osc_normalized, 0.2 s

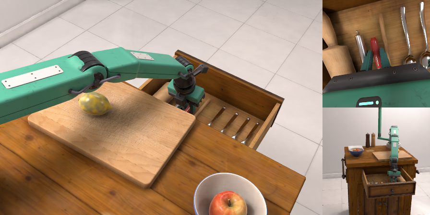R 626 352 729, 26 15 -95, 70 -71 9, 21. Camera 302 -461 1607, 19 67 -72, 98 -19 8

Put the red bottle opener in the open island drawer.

[0.000, 0.000, 0.000, 0.000, 0.000, 0.000, 0.43]
